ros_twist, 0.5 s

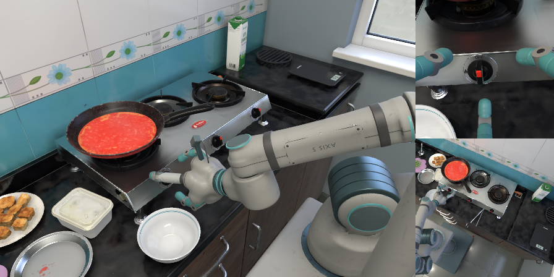R 446 112 100, 89 0 -45, -25 -83 -49, 96, tips 0 -58 179, 50 29 179, -50 29 179. Camera -23 537 696, 51 -62 -60, -77 -64 1

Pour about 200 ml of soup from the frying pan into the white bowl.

twist: {linear: {x: -0.068, y: -0.018, z: 0.067}, angular: {x: -0.57, y: -0.02, z: 0.18}}
gripper: {position: 0.097}
thumb: {thumb_x: 0.000, thumb_y: 0.000, thumb_z: 0.000}
index: {index_x: 0.000, index_y: 0.000, index_z: 0.000}
middle: {middle_x: 0.000, middle_y: 0.000, middle_z: 0.000}
